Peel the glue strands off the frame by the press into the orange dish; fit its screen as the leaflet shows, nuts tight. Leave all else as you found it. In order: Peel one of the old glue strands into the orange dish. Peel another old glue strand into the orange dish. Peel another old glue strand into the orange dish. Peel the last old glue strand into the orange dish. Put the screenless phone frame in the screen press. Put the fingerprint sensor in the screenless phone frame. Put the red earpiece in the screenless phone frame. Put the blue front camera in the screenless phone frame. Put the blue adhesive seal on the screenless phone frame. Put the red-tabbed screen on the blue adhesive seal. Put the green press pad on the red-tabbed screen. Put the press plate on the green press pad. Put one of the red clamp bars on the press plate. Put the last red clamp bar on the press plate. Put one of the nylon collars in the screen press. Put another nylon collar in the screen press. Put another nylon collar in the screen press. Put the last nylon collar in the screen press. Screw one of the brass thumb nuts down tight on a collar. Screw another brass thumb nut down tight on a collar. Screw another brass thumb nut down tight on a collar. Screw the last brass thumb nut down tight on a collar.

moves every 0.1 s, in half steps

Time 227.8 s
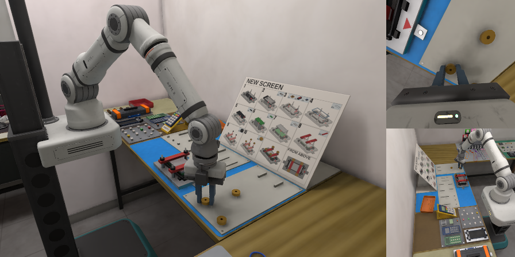C521 R506618404500600500595500467026e454493445

hold
hold
R500500500500500500492
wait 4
R497480504
R492460509500498500500
R481448527498488498500
R465452546500476500500
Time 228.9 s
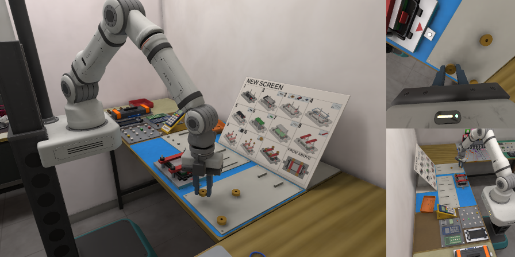C521 R504611407501600500596499472026e452488447

R453458566500466500500
R445464575500460500500
R440466580500460500500
R440466580502460502500
R440466580502460502500
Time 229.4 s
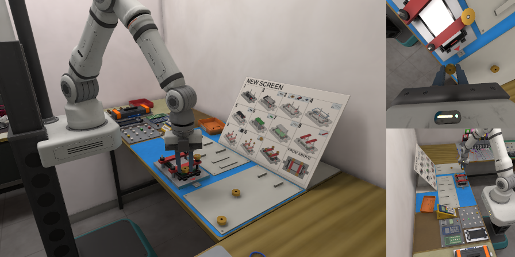C521 R490602426501600500600499505026e443472459

R440468580500460500500
R439468582500460500500
R442468580500460500500
R444472577502460502500
R448478571502462502500
